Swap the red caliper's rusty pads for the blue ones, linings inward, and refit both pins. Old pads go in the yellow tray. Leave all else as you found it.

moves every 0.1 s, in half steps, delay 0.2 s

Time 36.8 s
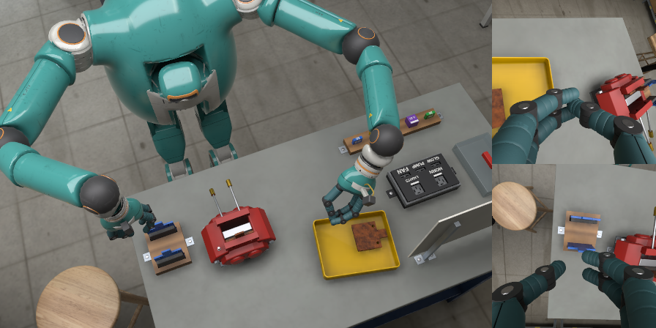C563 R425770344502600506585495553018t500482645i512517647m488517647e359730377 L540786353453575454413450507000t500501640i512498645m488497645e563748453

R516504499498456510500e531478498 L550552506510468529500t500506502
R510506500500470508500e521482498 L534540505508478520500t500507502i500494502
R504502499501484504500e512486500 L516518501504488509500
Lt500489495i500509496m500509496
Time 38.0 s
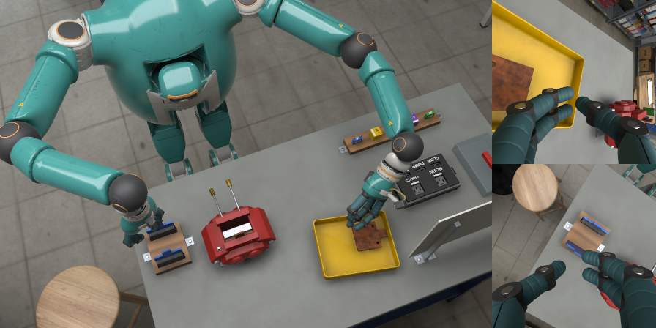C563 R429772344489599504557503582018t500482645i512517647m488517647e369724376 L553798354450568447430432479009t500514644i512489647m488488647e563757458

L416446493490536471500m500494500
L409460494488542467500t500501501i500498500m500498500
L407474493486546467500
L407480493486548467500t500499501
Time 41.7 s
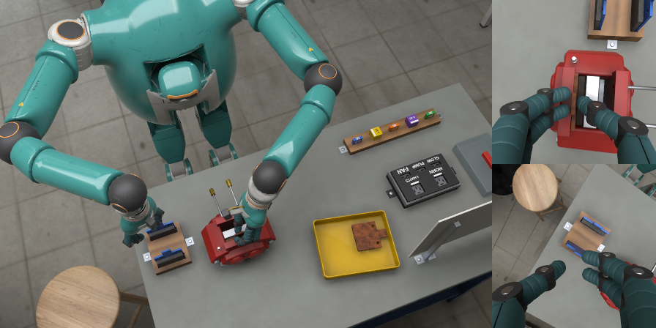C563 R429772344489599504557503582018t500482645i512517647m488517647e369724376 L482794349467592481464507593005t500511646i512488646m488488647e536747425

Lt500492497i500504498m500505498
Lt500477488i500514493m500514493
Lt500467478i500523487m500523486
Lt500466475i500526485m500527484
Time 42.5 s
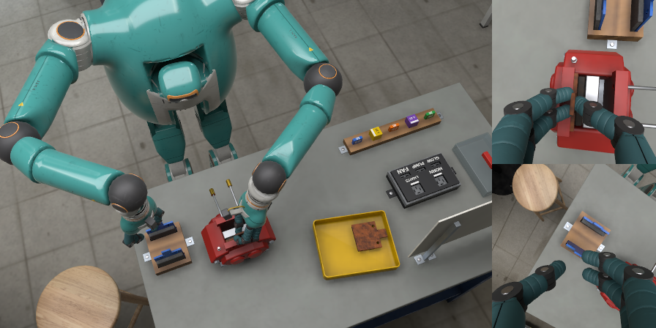C563 R429772344489599503557503582018t500482645i512517647m488517647e369724376 L482794349467592481464507593000t500507645i512491646m488492646e536747425

L500476500
L500452500
L498432498t500471480i500524487m500524486
R500500502 L502428500500498500500t500468477i500526485m500527485
L516428501500494502500
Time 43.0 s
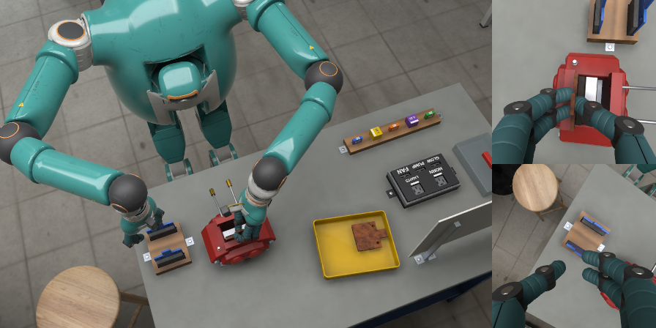C563 R429772344489599503557503582018t500482645i512517647m488517647e369724376 L482788349467592481464507593000t500507645i512491646m488492646e536745425

L534434503501488504500
L564448505504474511500
L588464510505460517500
L600488510506452520500
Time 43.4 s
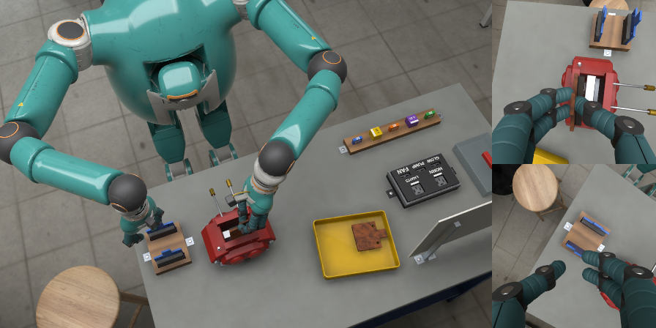C563 R429772344489599503557503582018t500482645i512517647m488517647e369724376 L487773349466592479457505590000t500507645i512491646m488492646e538737426

L598502510507448524500
L596512510509448526500e554514554
L594516509511448527500e546514552
L592524509510448529500e539520549
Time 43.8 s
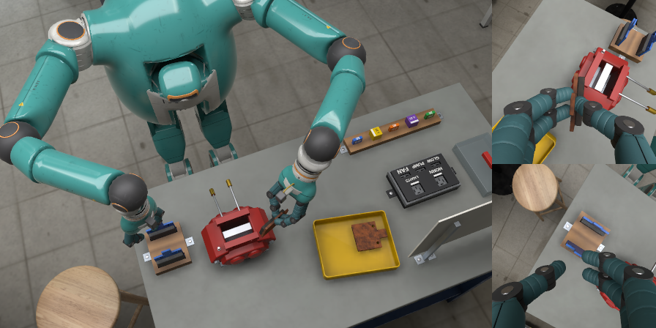C563 R429772344489599504557503582018t500482645i512517647m488517647e369724376 L508771351461587470428491568000t500507645i512491646m488492646e550738436

L590530510510450531500
L584540509512450531500
L580548508512450531500
L576554508512454533500
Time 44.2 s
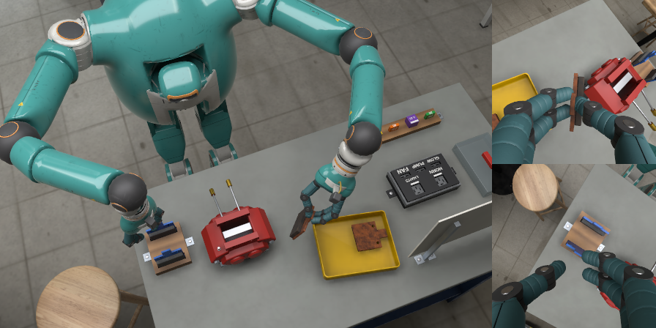C563 R429772344489599503557503582018t500482645i512517647m488517647e369723376 L528777353456581461412469535000t500507645i512491646m488491646e559742447

L574560509513454535500
L570566508513456535500
L564564507514458533500
L548552506510468529500
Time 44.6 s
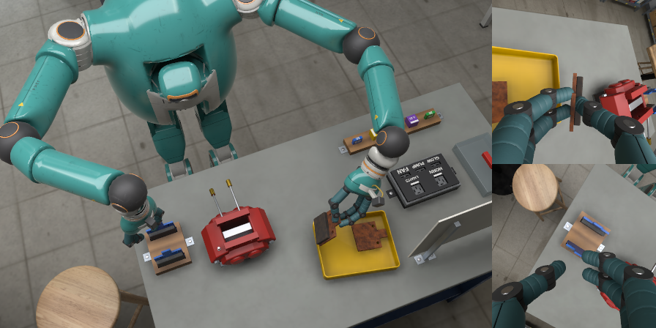C563 R429772344489599504557503582018t500482645i512517647m488517647e369724376 L544789354452573452417444499000t500507645i512492645m488491646e563750455

L534534505506478520500
L518516504504488511500
L504506501
hold
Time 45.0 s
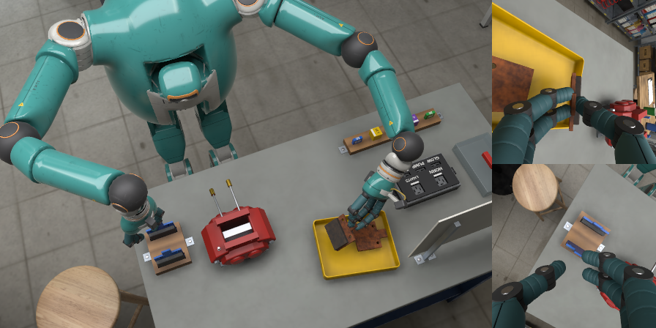C563 R429772344489599503557503582018t500482645i512517647m488517647e369724376 L554799355450568446431431477000t500507645i512492645m488491646e563757458

hold
R502502500500492502500 L496518499
R506502499499484504500 L492536498500498500500
R510504500500476508500 L494546501
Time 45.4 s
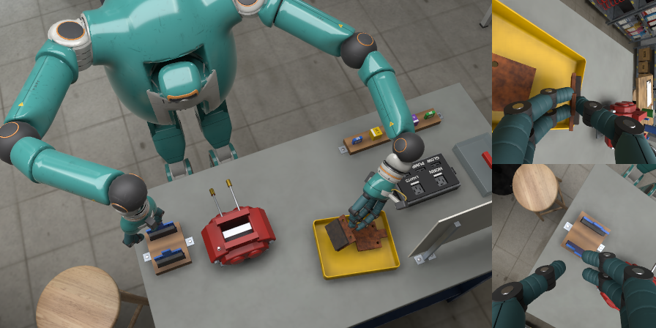C563 R429772344489599503556503583018t500482645i512517647m488517647e369724376 L554800354450568446432431477000t500507645i512492645m488491646e563757458

R512506500502468511500e527490499 L496540499
R513506499504466509500e528482502 L498534500
R513506499504466509500e529488500 L500528502
R512508500504466511500 L500516502
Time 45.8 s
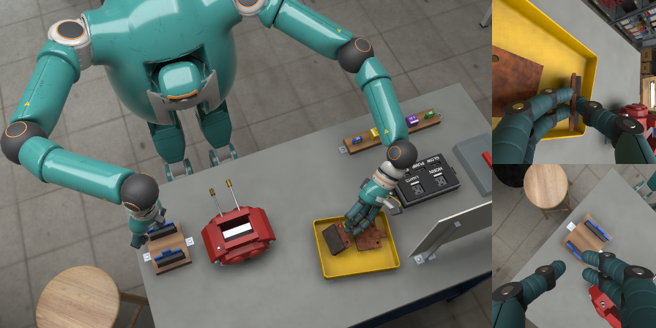C563 R431773344483598502538505592018t500482645i512517647m488517647e373723376 L553810354450568446432431476000t500507645i512492645m488491646e562762457

R512510500504466511500
R513508499504466509500e528492502
R511512498506466509500e530486504
R511514498506468511500e530492502
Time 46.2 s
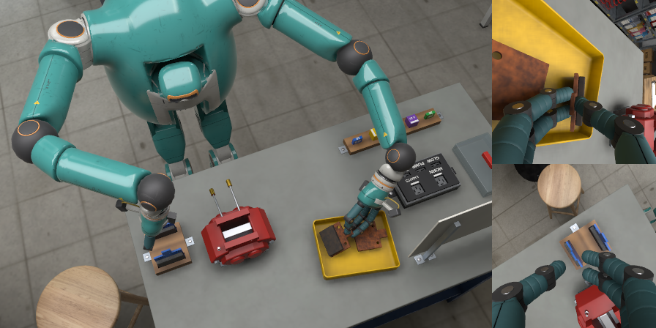C563 R434775344475597499513504599018t500482645i512517647m488517647e379722376 L553812354450568446432431476000t500507644i512491646m488492646e561764457

R512518500506468511500
R513522499508468512500 Lt500469478m500527484
R509530498508468510500
R502554498507476507500
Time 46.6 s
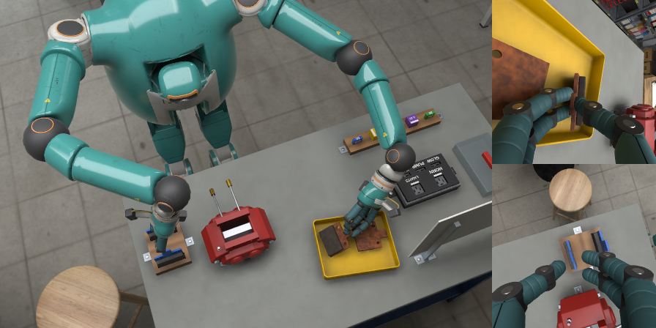C563 R436778343467594497488499599018t500482645i512517647m488517647e386721376 L553813354450568446432431476000t500507644i512491646m488492646e561764457

R498572500505484505500
R496568499
R496550499500498502500
R498526500
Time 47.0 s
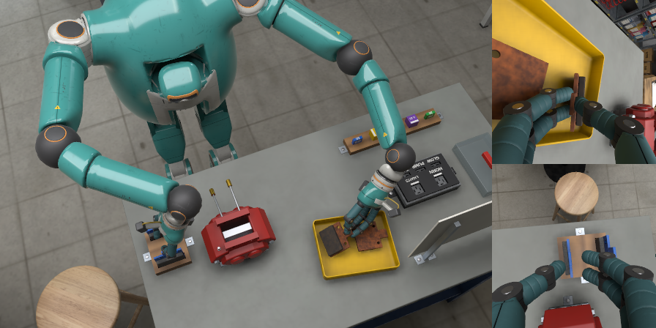C563 R436791343462592496472492596018t500482645i512517647m488517647e390727375 L553813354450568446432431476000t500507644i512491646m488492646e561764457

hold
hold
R500512498500498498500 Lt500476485i500521489m500522488
R501526496 Lt500491496i500507497m500508497
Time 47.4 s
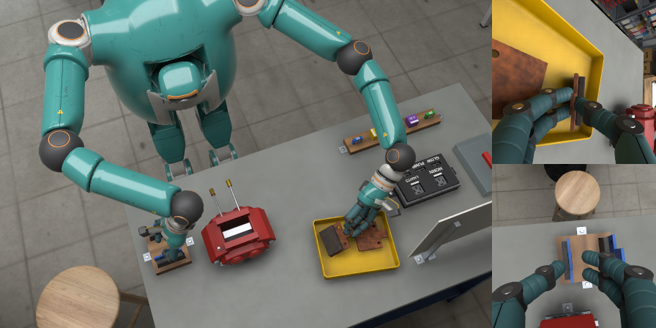C563 R436796343462592496472493596018t500482645i512517647m488517647e390731375 L553812354450568446432431476000t500507644i512491646m488492646e561764457

R499532496500498500500e504510501 Lt500501500i500499500m500499500
R496530497 Lt500502500i500498500m500498500
R496526499498498500500 Lt500503500i500497500m500497500
R494524499 L500502500t500503500i500497500m500497500
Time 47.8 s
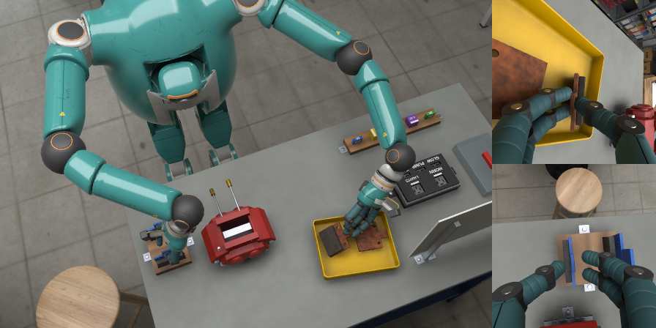C563 R436801342462592495470493595018t500482645i512517647m488517647e390733375 L553812354450568446432431476002t500509645i512489646m488490647e561764457

Lt500511500i500490500m500490500
Li500489500
R500500500 Lt500508500i500489500m500494500
Li500493500
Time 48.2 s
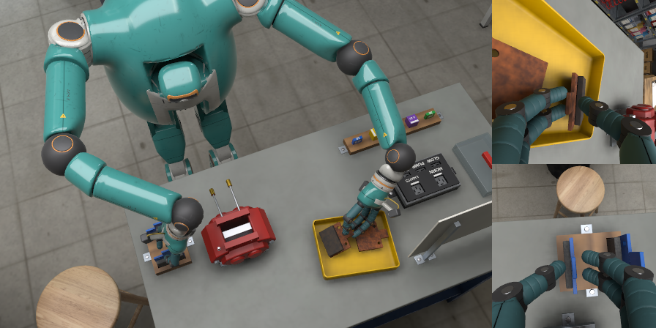C563 R435805342462592494469493595018t500482645i512517647m488517647e390735375 L553813354450568446432431476016t500516645i512482646m488483647e561764457

Li500499500
Rt500504500i500496500m500496500 Li500504500
Rt500505500i500495500m500495500 Li500505500
Rt500505500i500495500m500495500 Li500504500
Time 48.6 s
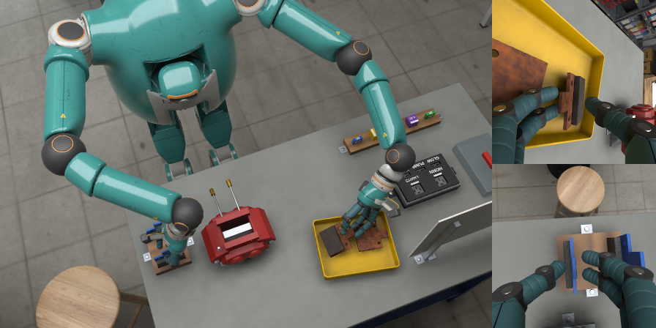C563 R435805342462592494469493595018t500482645i512517647m488517647e390735375 L553813354450568446432431476028t500521645i512474646m488478647e561764457

Rt500505500i500495500m500495500 Li500503500
Rt500505500i500495500m500495500 Li500503500
Rt500505500i500495500m500495500 Li500503500m500501500
Rt500505500i500494500m500494500
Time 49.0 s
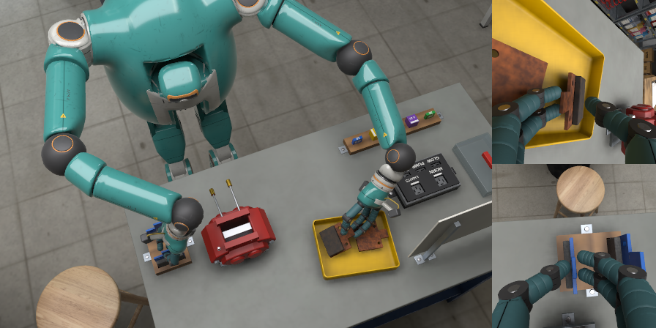C563 R435805342462592494469493595006t500488645i512511647m488511647e390735375 L553812354450568446432431476026t500521645i512478647m488479647e561764457

Rt500506497i500495498m500495498
Rt500519489i500484492m500484492 Li500503500
Rt500531479i500475485m500475485 Li500503499
Rt500533476i500473483m500473483
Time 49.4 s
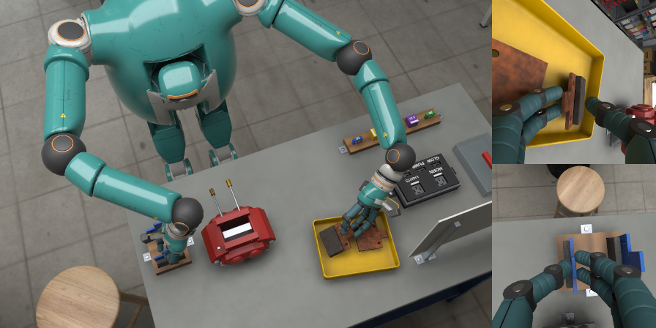C563 R435805342462592494469493595001t500490646i512508647m488508647e390735375 L553812354450568446432431476025t500521645i512479647m488479647e561764457

Rt500533477i500473484m500472484 Li500502499
hold
hold
L500500500i500500499
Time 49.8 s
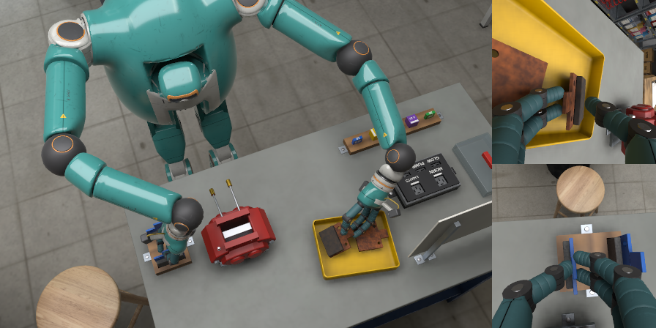C563 R435805342462592494469493595000t500492645i512507646m488507646e390735375 L553812354450568446432431476024t500521645i512481647m488479647e561764457

hold
hold
R500496500 Li500501500
Li500501500
hold
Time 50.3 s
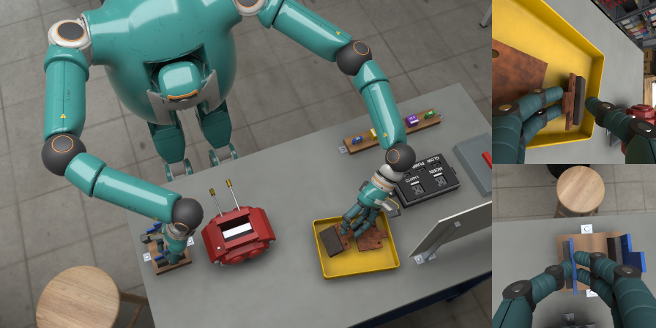C563 R435805342462592494469493595000t500492645i512507646m488507646e390735375 L553812354450568446432431476025t500521645i512480646m488479647e561764457

Li500501500
R500496502 L502498500t500497500i500500501m500503500
R500478502 L509490504t500493498i500506498m500507498
R502456500500502500500 L519478506t500482492i500515494m500515494
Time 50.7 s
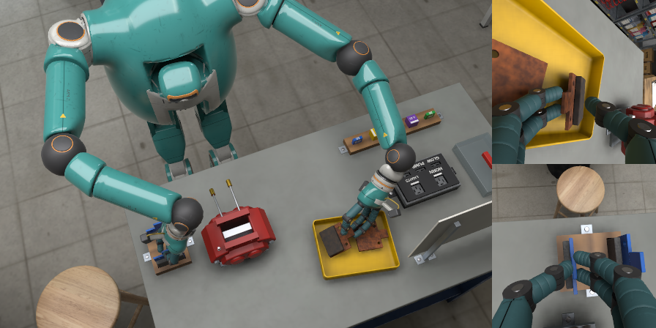C563 R435805342462592494469493595000t500492645i512507646m488507646e390735375 L553812354450568446432431476025t500521645i512479646m488479647e561764457

R502438500496512497500 L521462506t500474486i500523490m500522490
R502432500491524492500 L517450508t500483491i500514494m500515493
R502430500486538487500 L511434508t500515508i500490505m500490505
R504432501485548485500 L504426511502500500500i500488506
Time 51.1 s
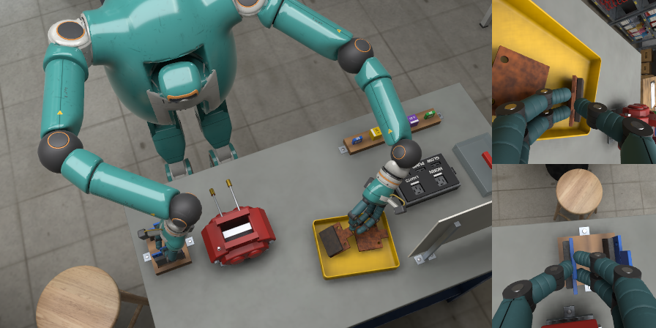C563 R435797342463593495473495596000t500492645i512507646m488507646e389731375 L556808355450568446432431476000t500504638i512492641m488493642e562761457

R510446502487552485500e487468503 L498426522t500515507
R516462501487554485500 L489432534502502500500
R518472502487554485500 L477446544502504500500
R520474500489554485500 L461458549
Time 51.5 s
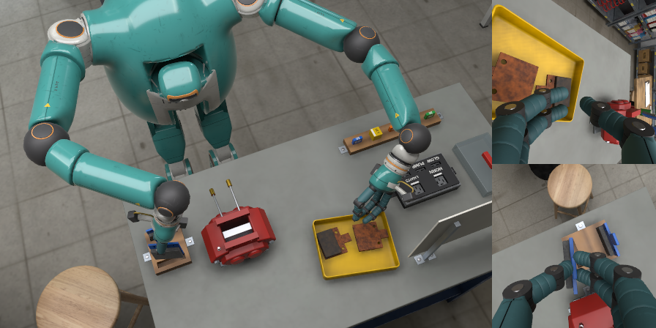C563 R437783342472596496506506600000t500492645i512507646m488508646e385723376 L557793358450568446432431475015t500517645i512484646m488484646e566754461

R522480501491554484500 L448472553502502500500
R522484502491554484500 L442482553504502501500
R522486502493554486500 L440490551
R522488501495554487500e500492502 L439492549502504500500e510474543
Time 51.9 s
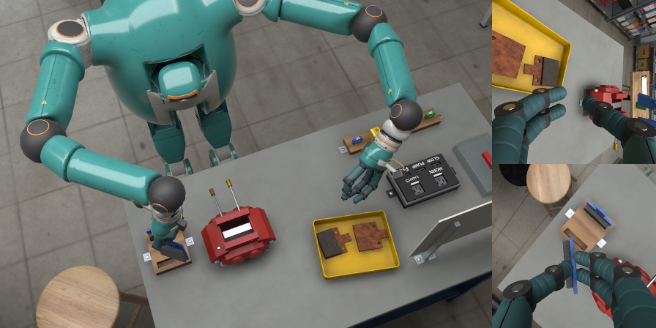C563 R441778342481598497547511588000t500492645i512507646m488508647e384722376 L549783369450569448431432475018t500518645i512483646m488483647e571748473

R524488501495554485500e500492502 L437496548502504500500
R524488503497556485500e498494502 L437496548
R524488503499556485500e498496502 L437496548504502503500
R522490501501554486500e498498500 L437496546504504501500
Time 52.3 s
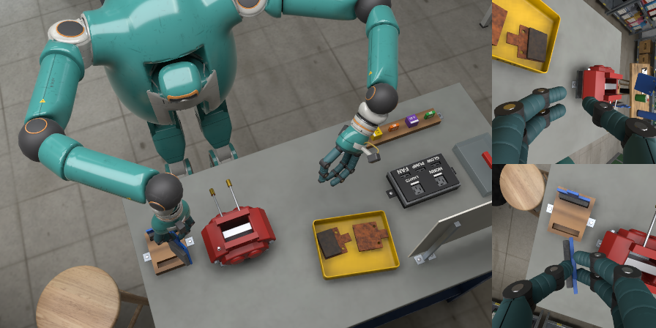C563 R447776343491600498579508561000t500492645i512507646m488508647e383721376 L536781380449570450431432475018t500518645i512483646m488483647e573742483

R524488501501554486500e498498502 L437494546502504500500
R524490501503556486500e498498502 L437496548
R524490503505556487500t500532478m500472483e500498500 L437496548502502500500
R524492503505554487500 L437498548504504501500
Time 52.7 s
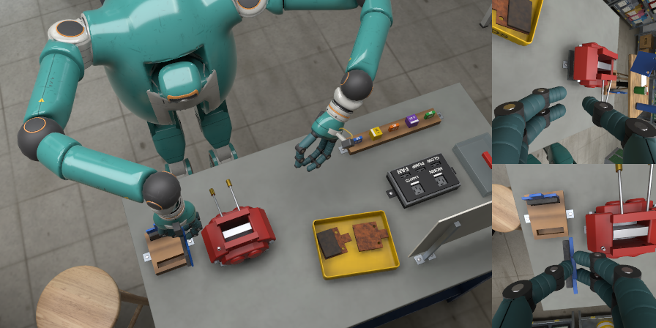C563 R452774343502600500597498523000t500492645i512507646m488508647e383720376 L522781391448571453431432475018t500518645i512483646m488483647e573737490

R526490503507554485500 L440496543
R528492502509556486500 L447496540
R530494504511554488500 L459496530502502500500
R531494506511554488500e506496501 L471498521
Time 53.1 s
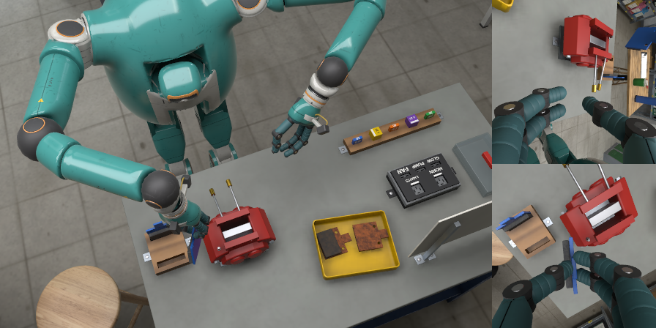C563 R458772344512599501597488481000t500492645i512507646m488508647e383720376 L508780401447572455430433475018t500518645i512483646m488483647e573733494

R533498507513554488500e506496501 L486500509
R535500509515554487500e508502500
R539504510517552487500e509506498 L500500500
R542502513517552487500e513504499
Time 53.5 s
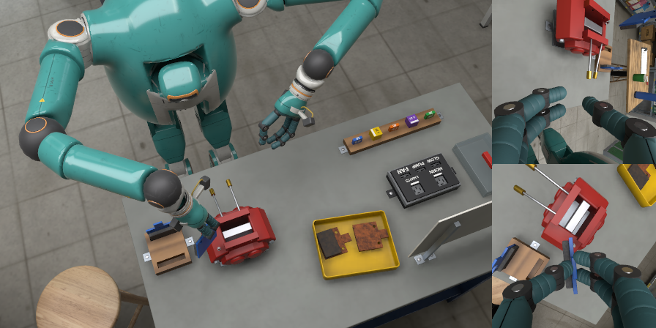C563 R465771345522597502580483442000t500492645i512507646m488507646e384720376 L502780406447572456430433475018t500518645i512483646m488483647e573732494

R546508516518552490500
R548506516518548490500
R538510512516538491500
R525506509509526494500
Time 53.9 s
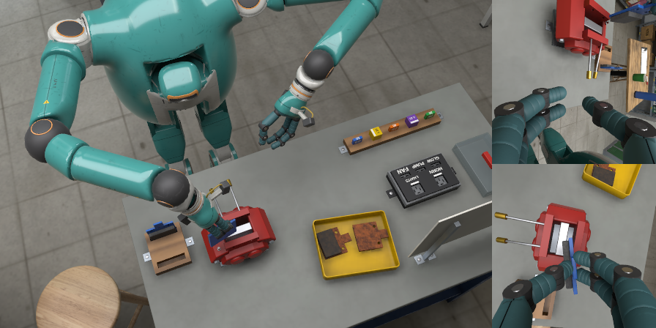C563 R475772348532595504549487414000t500492645i512507646m488508646e387722376 L501779406447572456430433475018t500518645i512483646m488483647e573732494

R511500504505514497500
hold
R500498500
hold
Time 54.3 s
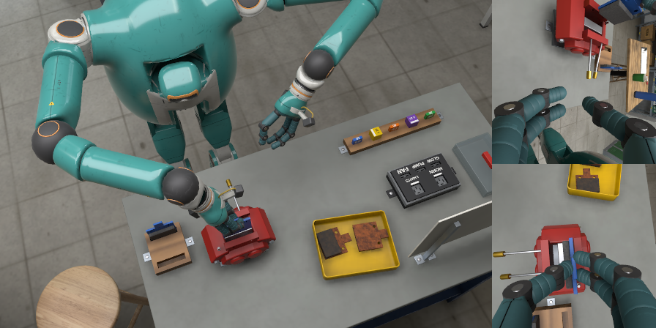C563 R481774350537593504529493405000t500492645i512507646m488507646e389723376 L502780406447572456430433475018t500518645i512483646m488483647e573732494

hold
hold
R500500500
R502504500502500502500
R504508501503500505500
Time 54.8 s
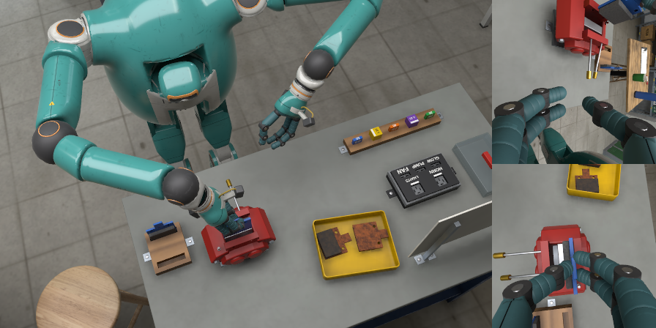C563 R481774350537593504529493405000t500492645i512507646m488507646e389723376 L502780406447572456430433475018t500518645i512483646m488483647e573732494

R504508501503502505500
R502508498
R500510498
R500510498
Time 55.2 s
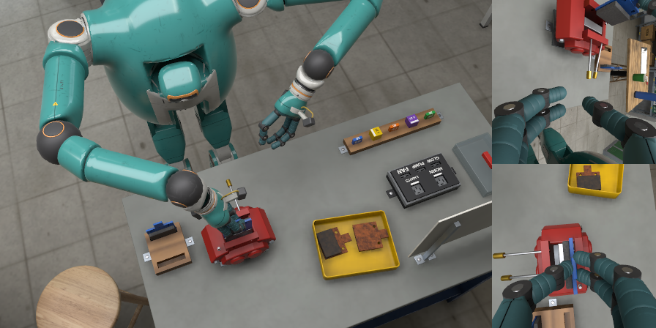C563 R482776350535593506529495404000t500492645i512507646m488507646e392724376 L502780406447572456430433475018t500518645i512483646m488483647e573732494

R500508498
R501508496
R501508494
R501506494
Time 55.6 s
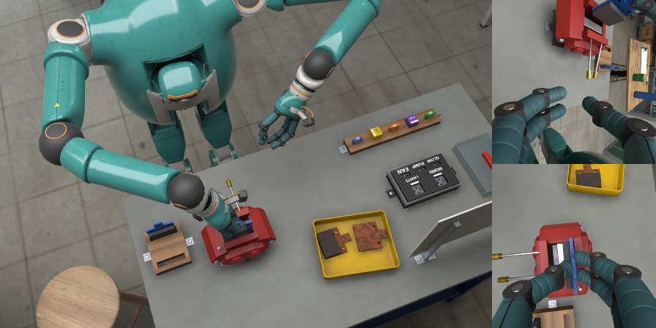C563 R482778349535594506529495404000t500492645i512507646m488507646e392725376 L501780406447572456430433475018t500518645i512483646m488483647e573732494

R501506494
R503506495
R503506495
R501506496i500473484m500471482
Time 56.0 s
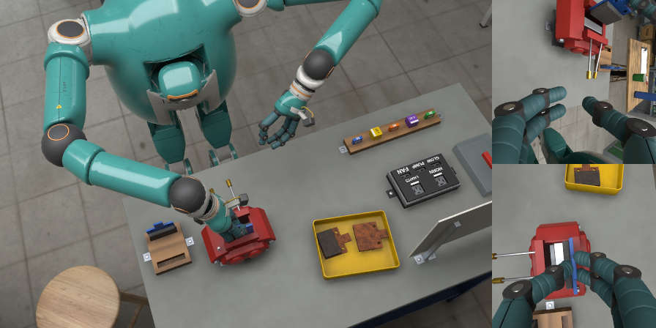C563 R482780348535594506529495404000t500492645i512507646m488507646e393727376 L502780406447572456430433475018t500518645i512483646m488483647e573732494

R498508498
R498510500
R500510502
R500510502
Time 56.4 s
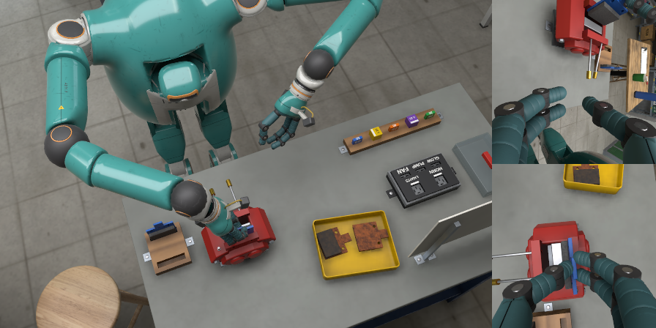C563 R483782347535594506529495404000t500492645i512507646m488507646e394728376 L502780406447572456430433475018t500518645i512483646m488483647e573732494

R500510500
R498508500
R498510500
R500510500e500498500
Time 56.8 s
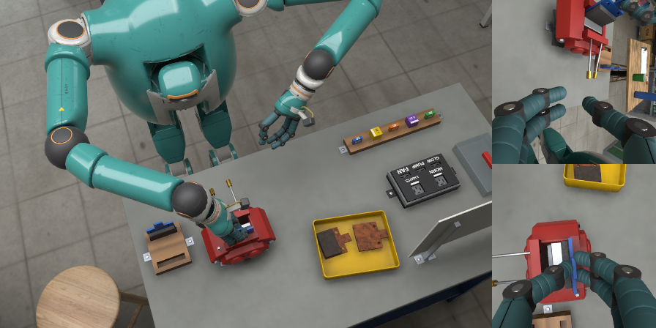C563 R483785348535594506529495404000t500492645i512507646m488507646e394729376 L502780406447572456430433475018t500518645i512483646m488483647e573732494

R500512500 L500500500
R500512500
R498512500
R500514500
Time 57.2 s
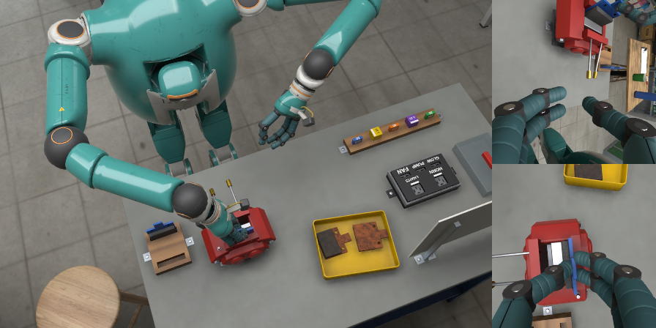C563 R483786348535593506529495404000t500492645i512507646m488507646e393729376 L501780406447572456430433475018t500518645i512483646m488483647e573732494

R500512498
R500512498
R500512498
R500514498
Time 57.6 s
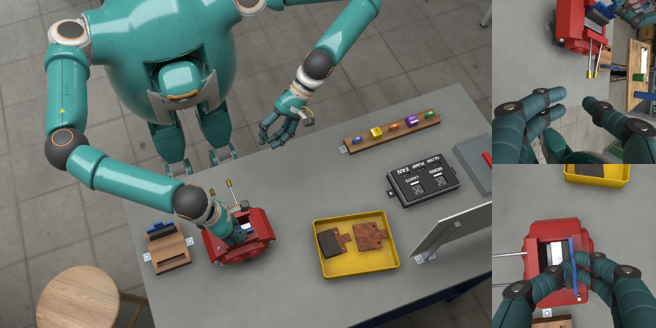C563 R482789348535593506529495404000t500492645i512507646m488507646e393731376 L501780406447572456430433475018t500518645i512483646m488483647e573732494

R500514498
R500514498
R500514498
R500514498
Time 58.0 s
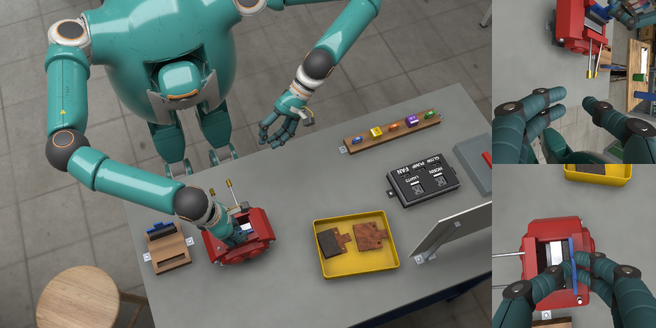C563 R482791348535593506529495404000t500492645i512507646m488507646e393732376 L501780406447572456430433475018t500518645i512483646m488483647e573732494

R500510498
R500510498
R500510498
R500508498
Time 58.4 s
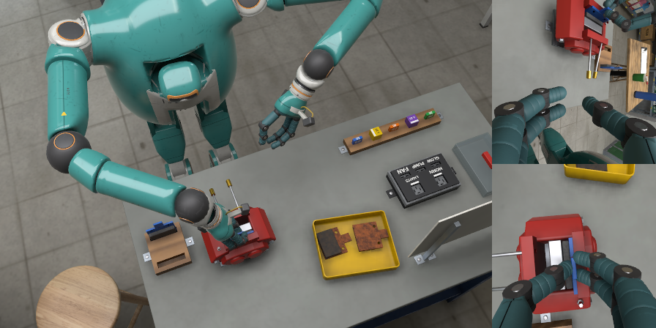C563 R482794349535594506529495404000t500492645i512507646m488507646e393734375 L501780406447572456430433475018t500518645i512483646m488483647e573732494

hold
R500500498500500500500
R500498498
hold
